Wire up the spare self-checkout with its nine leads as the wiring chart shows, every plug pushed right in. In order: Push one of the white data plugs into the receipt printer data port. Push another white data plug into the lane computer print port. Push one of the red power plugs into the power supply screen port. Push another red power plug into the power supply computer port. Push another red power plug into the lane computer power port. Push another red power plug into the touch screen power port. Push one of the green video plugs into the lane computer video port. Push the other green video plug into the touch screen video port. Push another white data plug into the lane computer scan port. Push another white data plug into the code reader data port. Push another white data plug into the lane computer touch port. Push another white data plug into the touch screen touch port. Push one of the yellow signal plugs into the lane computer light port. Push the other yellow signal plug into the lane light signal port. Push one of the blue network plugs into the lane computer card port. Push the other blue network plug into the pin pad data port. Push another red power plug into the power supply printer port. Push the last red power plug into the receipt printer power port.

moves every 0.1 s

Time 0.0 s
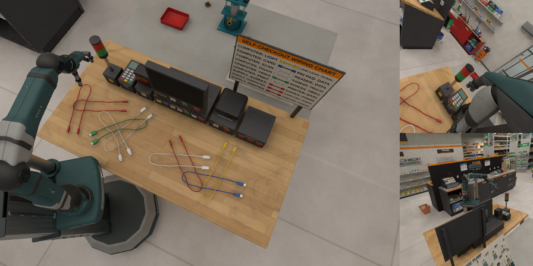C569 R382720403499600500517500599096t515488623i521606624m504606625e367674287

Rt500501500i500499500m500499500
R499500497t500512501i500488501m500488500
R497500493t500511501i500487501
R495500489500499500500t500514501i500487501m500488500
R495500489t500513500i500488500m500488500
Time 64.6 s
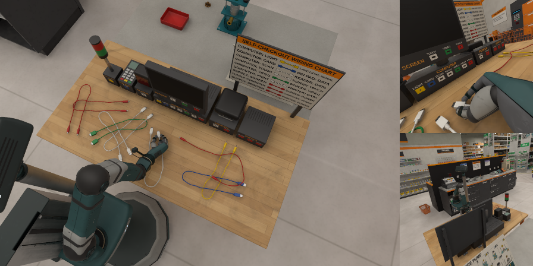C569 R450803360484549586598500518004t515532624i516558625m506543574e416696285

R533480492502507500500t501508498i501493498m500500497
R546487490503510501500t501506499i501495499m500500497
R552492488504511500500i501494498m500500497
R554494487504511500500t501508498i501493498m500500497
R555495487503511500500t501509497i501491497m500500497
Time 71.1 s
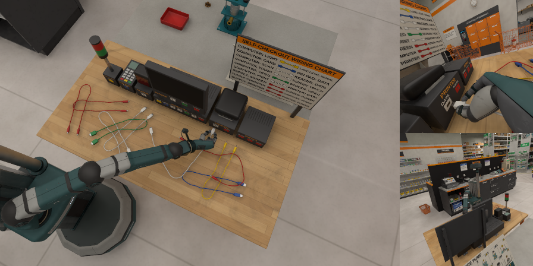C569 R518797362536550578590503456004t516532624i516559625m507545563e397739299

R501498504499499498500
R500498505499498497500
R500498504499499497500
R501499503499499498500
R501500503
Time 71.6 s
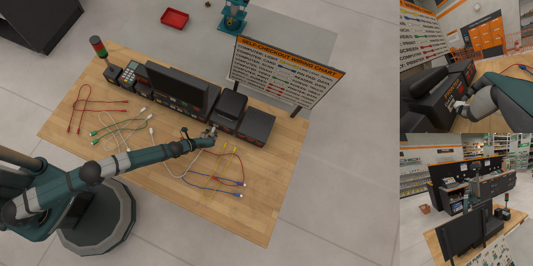C569 R519796364537550578591499458004t516533624i516559625m507545564e398741299

R501501502
R501500501
R502501500
hold
R501501501
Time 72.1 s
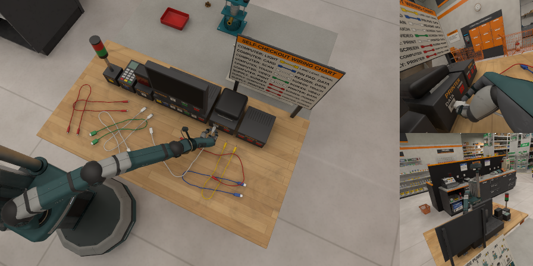C569 R519797364537550578591498459004t516533624i516559625m507545564e398743300

R501501501
R502502501
hold
hold
hold
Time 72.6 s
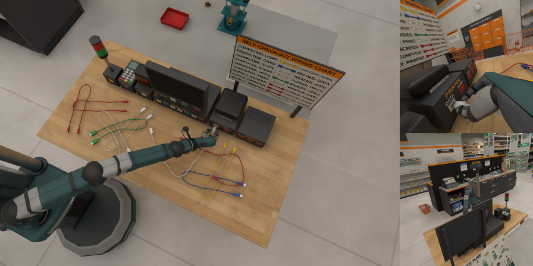C569 R520797365536550578591498459004t516533624i516559625m507545564e398744300

R500499500
R500499501
R499499501500500500500
R498500501
R499500501
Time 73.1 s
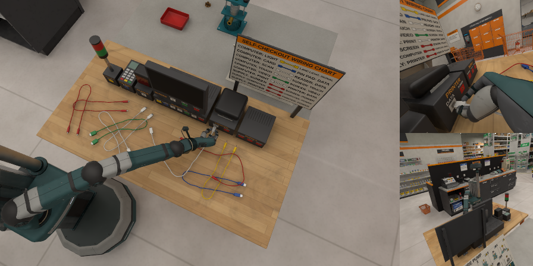C569 R519797365536550578591499459004t516533624i516559625m507545564e398744300

R501500501
R502500502
hold
Rt502508497i501493498
R500501501t502510497i501491498
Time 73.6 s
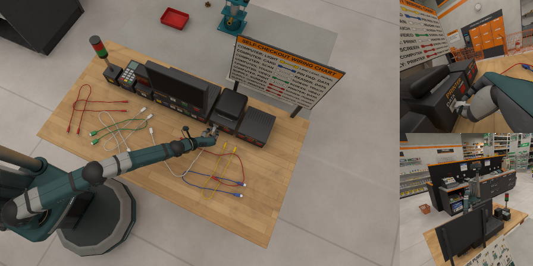C569 R520797365536550579591499459004t516533624i516559625m507545564e398745300

Rt502511497i502490497m500500499
Rt501512497i502487496
Rt502513496i503486495
Ri503485494
hold
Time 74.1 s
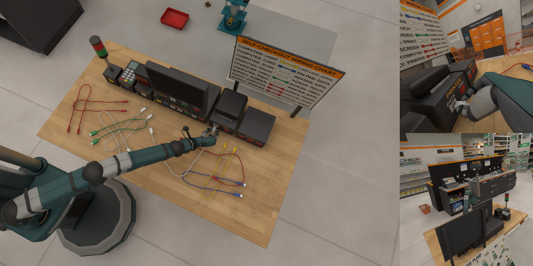C569 R520797365536550579591499459003t516534624i517559625m507545563e398745300

hold
R499501502
hold
R499501503
R500501503500500500500
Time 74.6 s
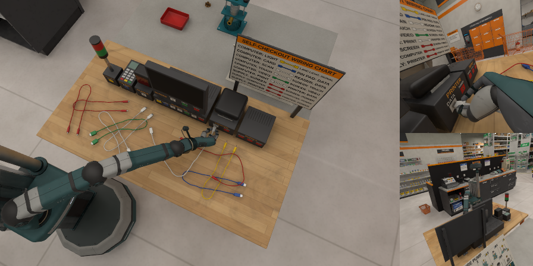C569 R520797366536550579591499459003t516534624i517559625m507545563e398745300

Rt502514495i501486495
R500502503
hold
R500502503
R500502504
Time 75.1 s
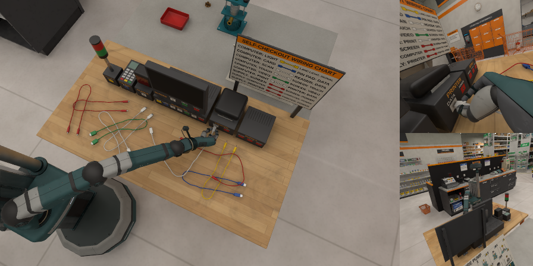C569 R520797366536550579591499459003t516534623i516559625m507545563e398745300

hold
R499502504
R499501505
R500501505
hold
